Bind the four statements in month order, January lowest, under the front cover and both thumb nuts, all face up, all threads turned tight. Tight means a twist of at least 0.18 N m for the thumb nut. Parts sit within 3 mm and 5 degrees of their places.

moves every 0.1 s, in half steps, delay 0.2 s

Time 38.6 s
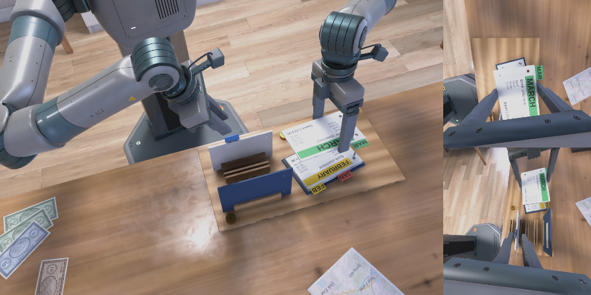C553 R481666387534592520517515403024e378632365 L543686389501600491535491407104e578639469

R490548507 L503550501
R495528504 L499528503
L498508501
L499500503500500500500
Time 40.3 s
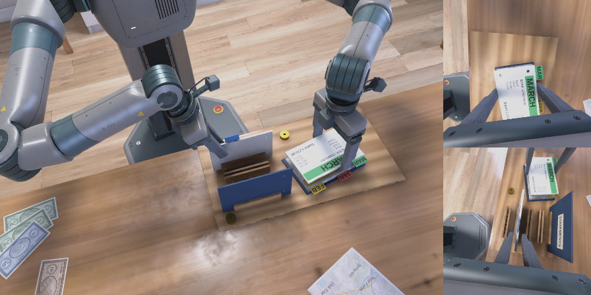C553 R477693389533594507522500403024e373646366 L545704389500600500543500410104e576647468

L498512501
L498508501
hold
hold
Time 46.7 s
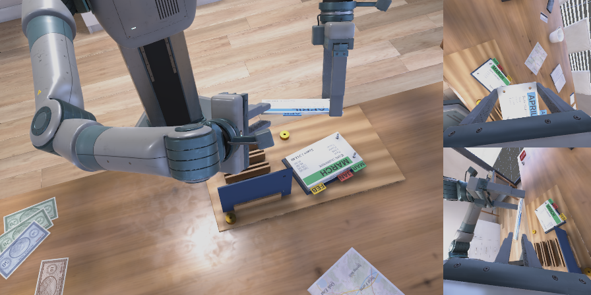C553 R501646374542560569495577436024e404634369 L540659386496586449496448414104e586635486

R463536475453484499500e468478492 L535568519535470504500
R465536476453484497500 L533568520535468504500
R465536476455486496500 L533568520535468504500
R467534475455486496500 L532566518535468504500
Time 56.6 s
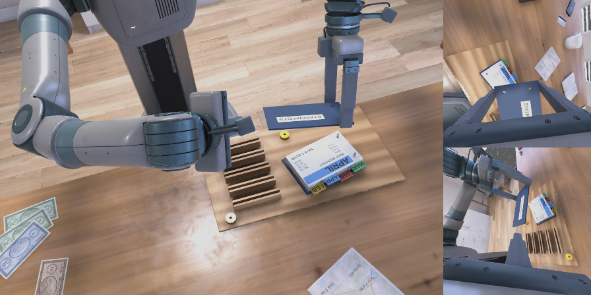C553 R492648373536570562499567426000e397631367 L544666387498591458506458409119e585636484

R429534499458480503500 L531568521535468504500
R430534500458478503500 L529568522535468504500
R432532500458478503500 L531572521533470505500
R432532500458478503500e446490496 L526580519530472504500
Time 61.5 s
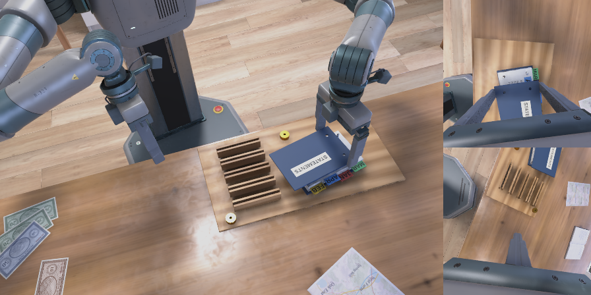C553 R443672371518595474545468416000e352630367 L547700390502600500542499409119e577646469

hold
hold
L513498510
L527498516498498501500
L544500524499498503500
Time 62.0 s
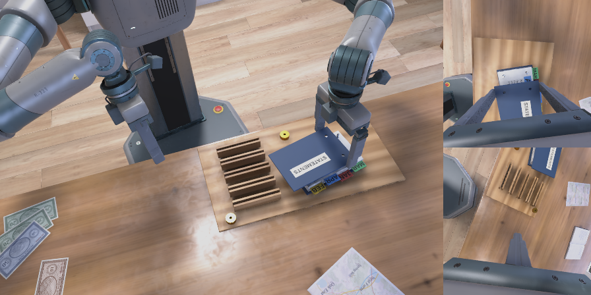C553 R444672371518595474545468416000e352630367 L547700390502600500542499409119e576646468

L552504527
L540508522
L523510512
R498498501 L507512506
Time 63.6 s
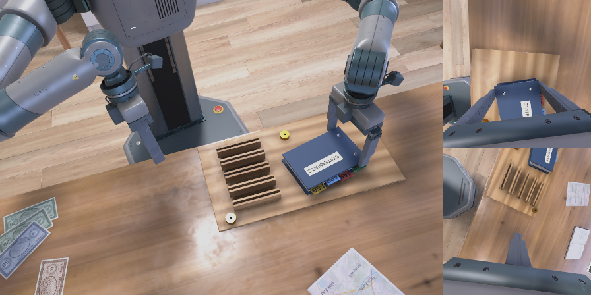C553 R444672371518595474545468416000e352630367 L556706394501600500543499410119e579648476

hold
hold
L498496501
hold
hold
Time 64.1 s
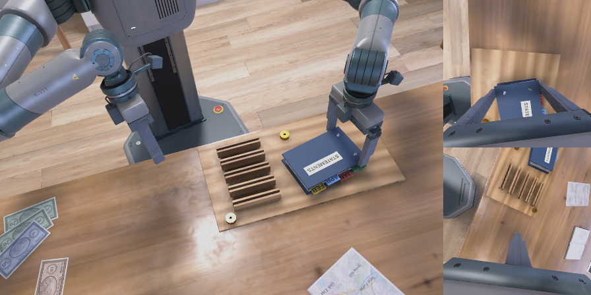C553 R444672371518595474545468416000e352630367 L556706394501600499543499410124e580648476

L498494501
L499488503
L498474501500508500500
L498458501500522500500
L486450493500534500500
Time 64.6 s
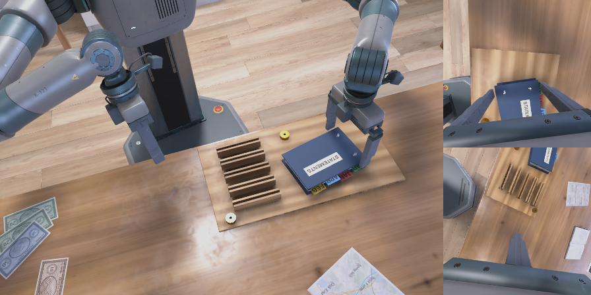C553 R444672371518595474545468416000e352630367 L556705394501600499543499410128e580648476

L466452482500542500500
L443464471502544499460
L431478463502544499460
L426490461502544499460
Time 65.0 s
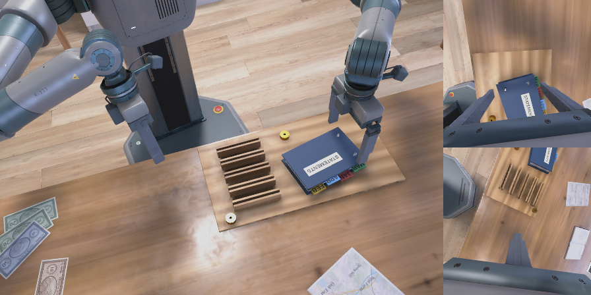C553 R444672371518595474545468416000e352630367 L554699393500600499528499404128e579645474

L425496459500544500460
L425496459500546500460
L425498459498546501486
L425498459498544501500
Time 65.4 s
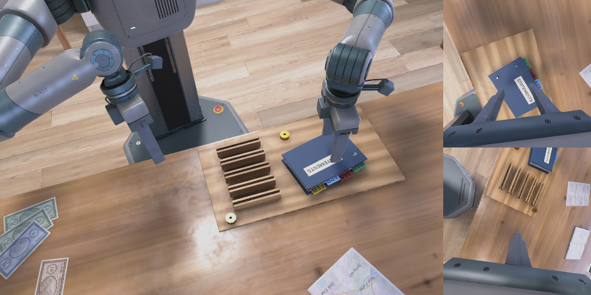C553 R443672371518595474545468416000e352630367 L543696387500600500503500400056e574644464

L424498457500544500500
L424498457500544500500
L425498459500544500500
L423498460500546500500
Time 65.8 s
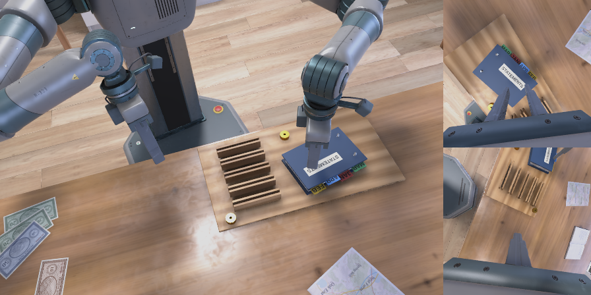C553 R443672371518595474545468416000e352630367 L530696380500600500477500403042e568644455

L425498459498544501500
L425498459498546501500
L425498459500544500500
L426498461500544500500
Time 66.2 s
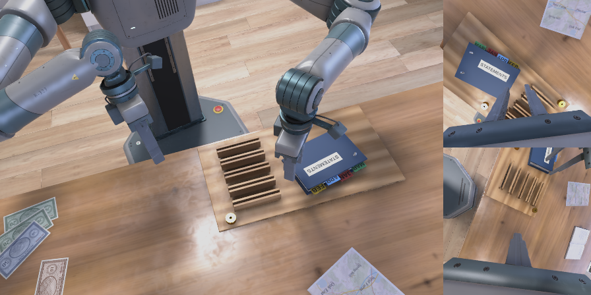C553 R443672371518595474544468416000e352630367 L517696372500600500452500412042e559643445

L425498459500544500500
L425498459498544501500
L425498459498546501500
L426498461498546501500
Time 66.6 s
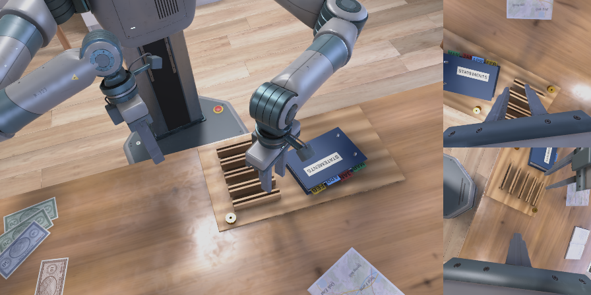C553 R443672371518595474544468416000e352630367 L505696365500600501431500427042e550642436

L426498461500546500500
L428500462500544500500
L431504463499544498500
L440512468497544499500
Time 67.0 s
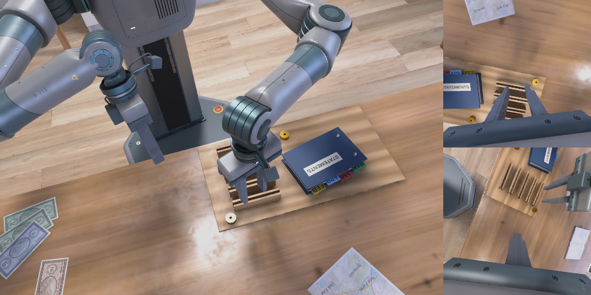C553 R443672371518595474544468416000e352630367 L492696358500600501414500448042e539640428

L451522474498544501500
L466526482498544501500
L481524491498544501500
L495516498498538501500
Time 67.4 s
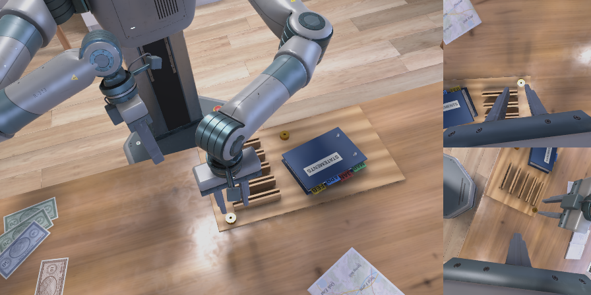C553 R443672371518595474544468416000e352630367 L482698352501600501404501472042e528639423

L500510500
L501506502
L501502502500502500500
hold
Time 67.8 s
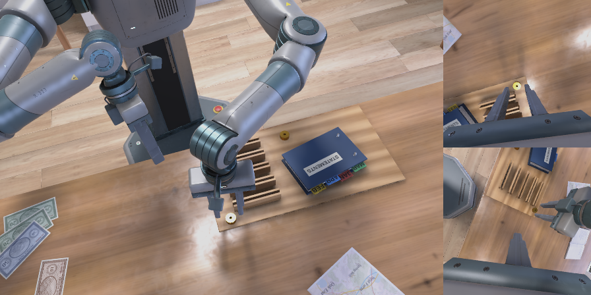C553 R443672371518595474544468416000e352630367 L479702350500600500400500494042e526640422

hold
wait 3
L502498505
hold
hold
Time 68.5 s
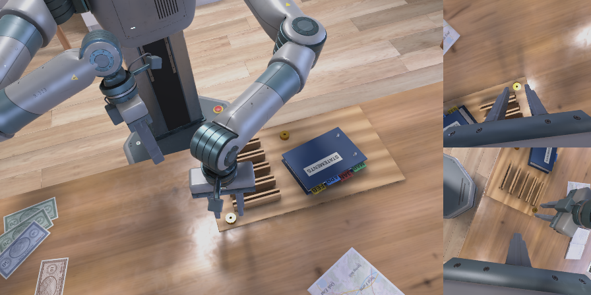C553 R443672371518595474544468416000e352630367 L479703350500600500400500495042e526641422

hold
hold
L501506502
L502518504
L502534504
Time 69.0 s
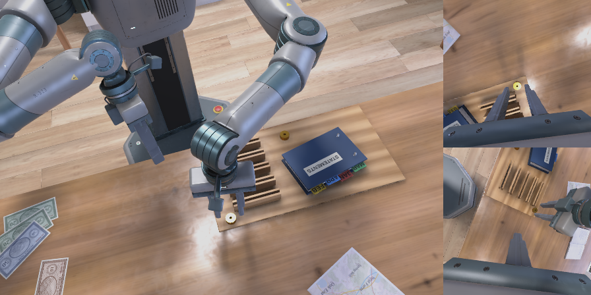C553 R443672371518595474544468416000e352630367 L479703351500600500400500495042e526641422

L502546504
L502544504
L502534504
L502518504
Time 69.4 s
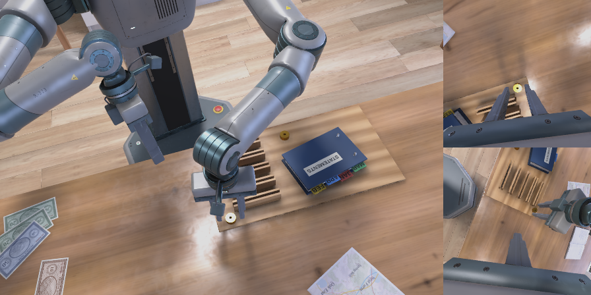C553 R443672371518595474544468416000e352630367 L480709351500600500400500495042e526643422

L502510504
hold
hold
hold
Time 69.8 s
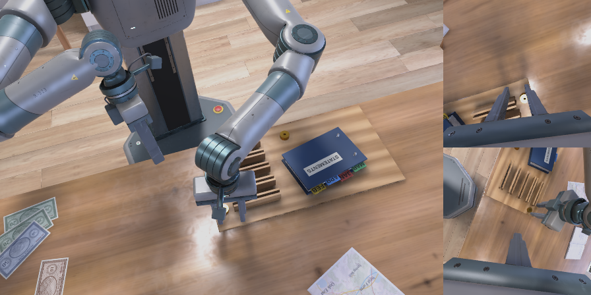C553 R443672371518595474544468416000e352630367 L480712351500600500400500495042e526646423

hold
L501494502
L501492502500502500500
L501490502500514500500
L499488503500528500500
L500484504498540501500
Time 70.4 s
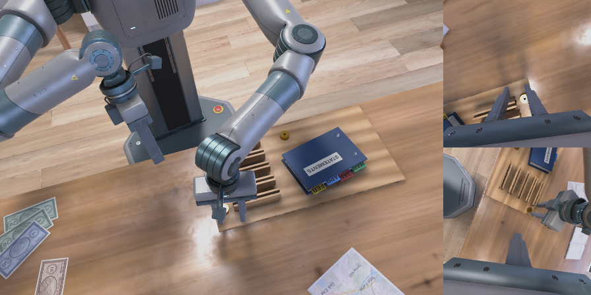C553 R443672371518595474544468416000e352630367 L480712351500600500400500495042e526646423

L500478504498544501500
L502472504500544500500
L501468502500544500500
L498464505500544500500
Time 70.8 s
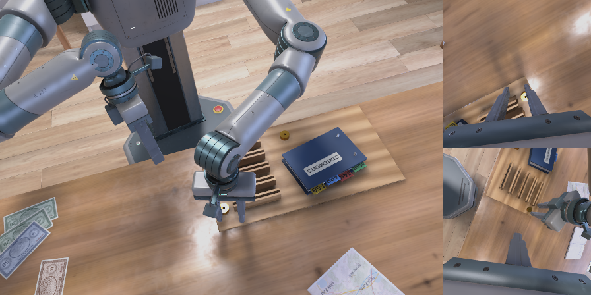C553 R443672371518595474544468416000e352630367 L480710351500600500401500514042e527644423

L496466511500544500500
L490470517500544500500
L487478521500544500500
L484488523500544500500
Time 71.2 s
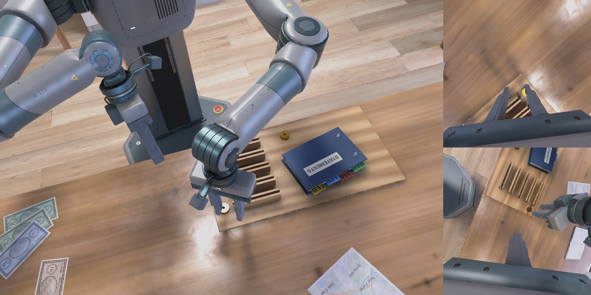C553 R443672371518595474544468416000e352630367 L479705351500600500408500539042e527641422

L484494523500544500500
L487498521502546499500
L490498517502546499500
L492500512500544500500
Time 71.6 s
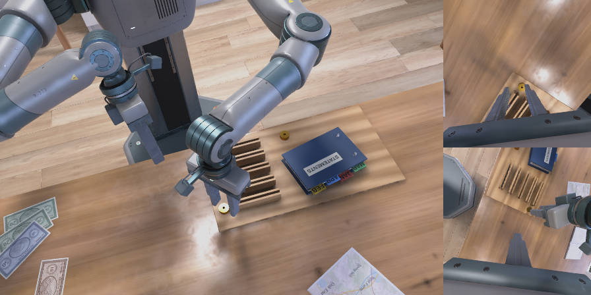C553 R443672371518595474544468416000e352630367 L477702355500600500421501561042e528639423

L495500509501542502500
L498500505501530502500
L500498504
hold
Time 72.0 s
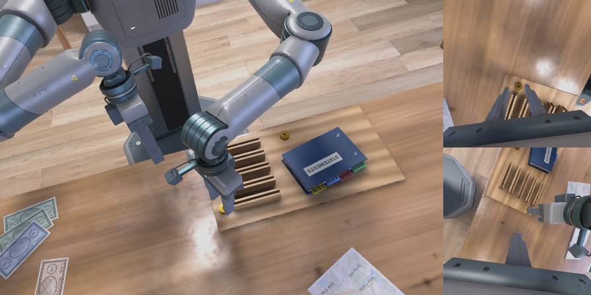C553 R443672371518595474544468416000e352630367 L475702357501600500439500579042e529639423

hold
hold
L502508504
L501518506
L501536508
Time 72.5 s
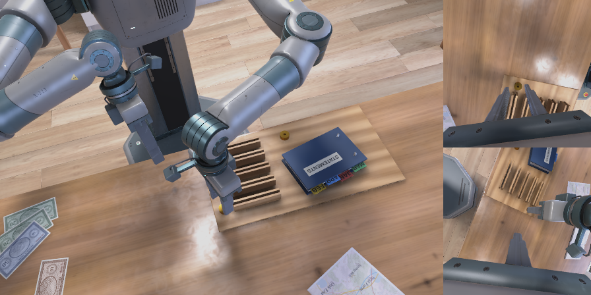C553 R443672371518595474544468416000e352630367 L475702357500600500445500584042e529639423

L501544508
L501542506498500501500
L501532506
L502520505
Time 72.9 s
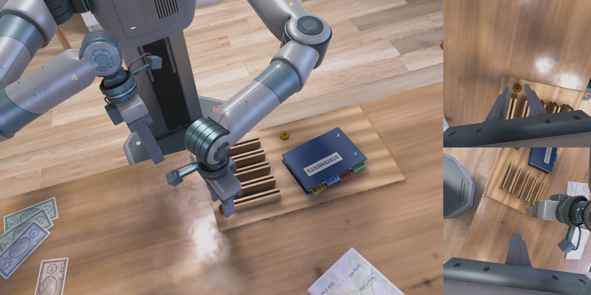C553 R443672371518595474544468416000e352630367 L475708358500600501445500584042e529642423

L502510504
L501504502
hold
hold
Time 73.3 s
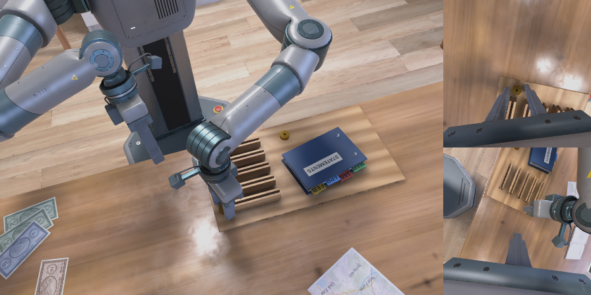C553 R443672371518595474544468416000e352630367 L475712358500600500445500584042e530644424

hold
L501498502500500500477
hold
hold
hold
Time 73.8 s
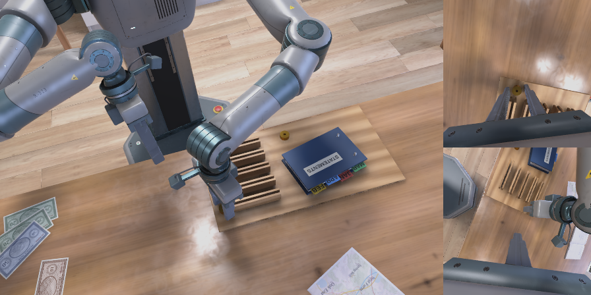C553 R443672371518595474544468416000e352630367 L475712358500600500445500584024e530644424

L502494504499500498493
L502478504499500498504
L502456504500498500500
L511424506498484501500
L527404512500470500500
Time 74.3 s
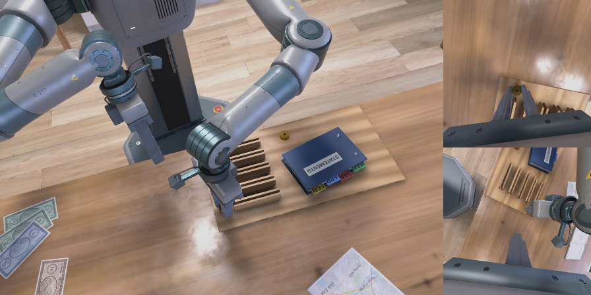C553 R443672371518595474544468416000e352630367 L475711358501600500445500584024e530643424

L562416527500460500500
L595446541501456502500
L620476549500454500500
L631490553500452500500
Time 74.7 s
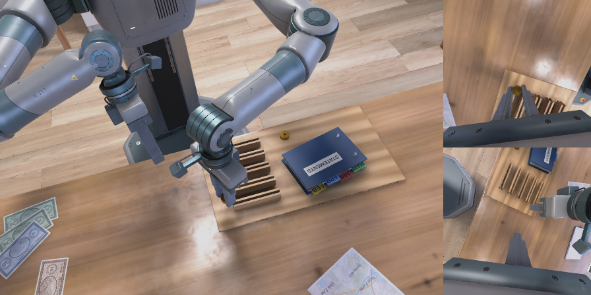C553 R443672371519595474544468416000e352630367 L479699359500600499435501576024e534637425

L634496554502454499500
L634498554502454499500
L634498554500454500500
L634498554500454500500
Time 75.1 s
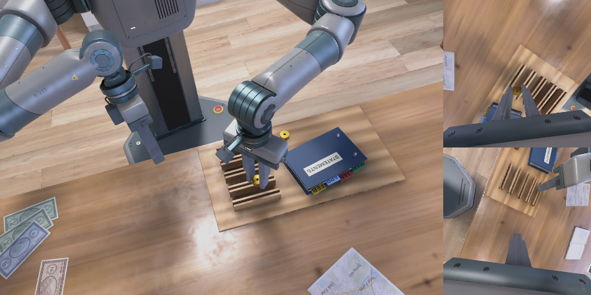C553 R443672371518595474544468416000e352630367 L500696367500600499417501555024e551636436

L634498554500454500500
L633498553502454499500
L631498553502454499500
L631498553500454500500
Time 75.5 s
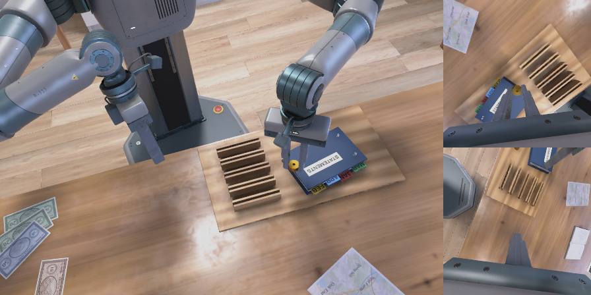C553 R443672371518595474544468416000e352630367 L522696376500600499405500531024e565637450

L628498552500454500500
L620500549499454498500
L593506537499454498500
L562512527499456498500
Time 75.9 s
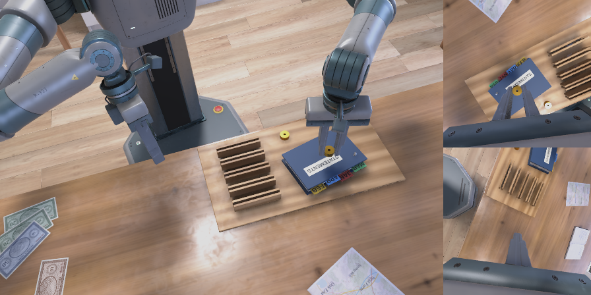C553 R443672371518595474545468416000e352630367 L545696385500600500400500505024e575637464

L533512516502468499500
L517508508
hold
hold
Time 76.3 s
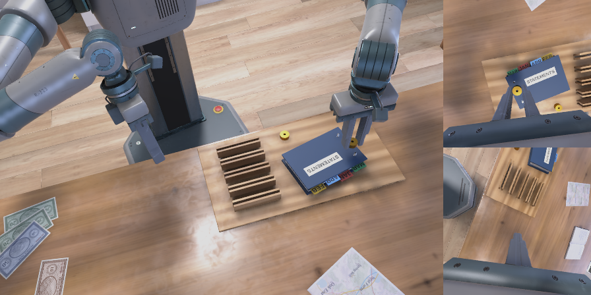C553 R444672371518595474545468416000e352630367 L558698390500600500402500480024e579638472

hold
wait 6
L496496500
hold
hold
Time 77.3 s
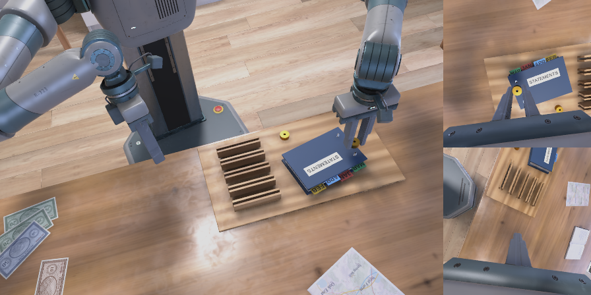C553 R444672371518595474545468416000e352630367 L559698390500600500403501477024e579638472

L496498502
hold
hold
hold
L502502495498500501500
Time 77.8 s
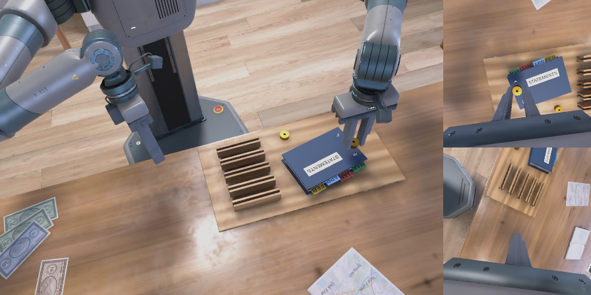C553 R444672371518595474545468416000e352630367 L558698390500600500403501477024e579638472

L505508487
L507512482
L505514482
L504514489
L500510496497494499500
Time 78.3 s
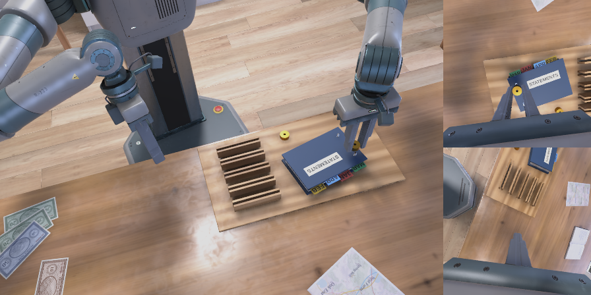C553 R444672371518595474545468416000e352630367 L559700388500600500403500477024e579638471

L500506500497458499500
L500502500498418501500
L501502502500388500500
L499502503501376502500
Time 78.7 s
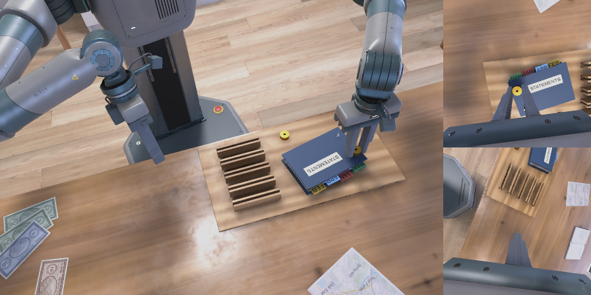C553 R444672371518595474545468416000e352630367 L559702386500600499404500472024e578640470

L498502501500372500500
L498500501500370500500
L498500501500370500500
L499502503500370500500
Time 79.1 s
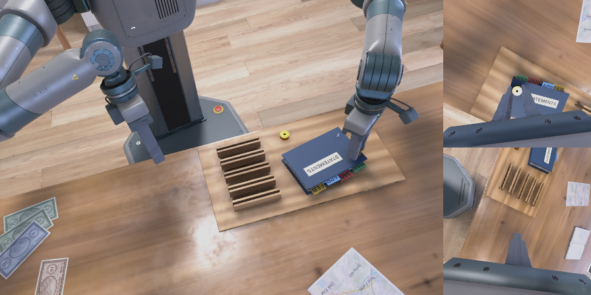C553 R444672371518595474545468416000e352630367 L560703386500600499443499418024e578642470

L499502503500370500500
L499502503500370500500
L498500501500370500500
L498500501500384500500
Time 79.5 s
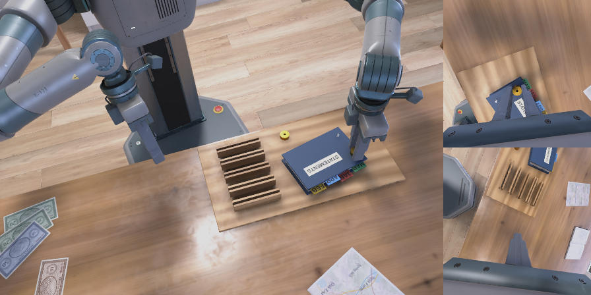C553 R444672371518595474545468416000e352630367 L560703386500600499514499401024e577644470

L498502501500456500500
L498502501500540500500
L498502501500604500500e501486497
L498500501500632500500
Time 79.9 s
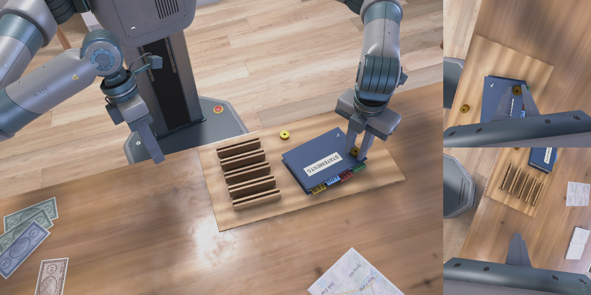C553 R444672371518595474545468416000e352630367 L560704386501600500570499428024e577646469

L498500501500640500500
L498500501500640500500
L498500501500640500500
L499500503500640500500
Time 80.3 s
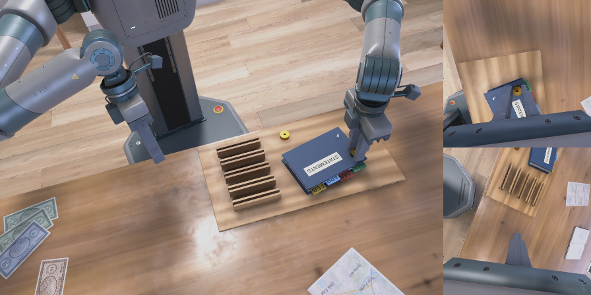C553 R444672371518595474545468416000e352630367 L560704386500600500511500401024e577643470

L499500503500642500500
L499500503500642500500
L498500501499642498500
L496500502499640498500
